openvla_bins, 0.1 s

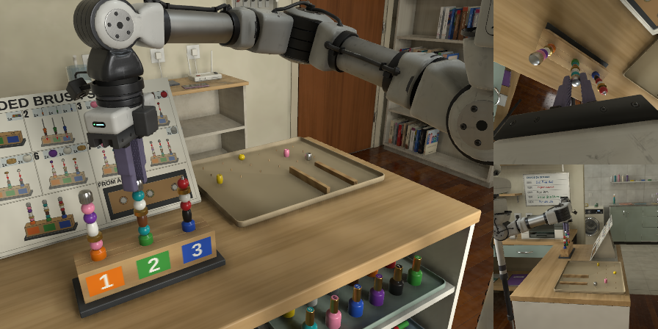R -171 22 589, 4 91 42, 26 -41 87, 18. Base. Camera 426, -3 -92 -39

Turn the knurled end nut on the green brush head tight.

128 128 128 129 145 135 18 128 128 128
